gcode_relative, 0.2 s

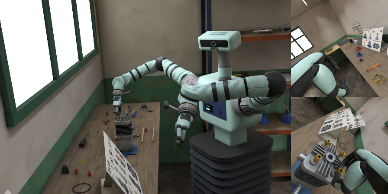R 389 -519 222, 0 0 -100, 68 73 0, 1, tips 15 29 90, 15 48 92, 6 38 53. L 550 403 413, 41 11 -91, -44 -85 -30, 13, tips 14 -21 91, 14 -57 91, 6 -36 62. Base. Camera 1076 1280 886, -42 -86 -28, -89 45 -7

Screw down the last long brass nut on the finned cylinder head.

T1 G91 G1 X-0.6 Y-0.9 Z0.8 A0.0 B0.1 C2.5 S0.7
T1 M100 (thumb) 1.0 -1.7 1.0
T1 M100 (index) -0.9 5.0 1.7
T2 G91 G1 X0.0 Y0.0 Z0.0 A0.0 B0.0 C0.0 S12.9
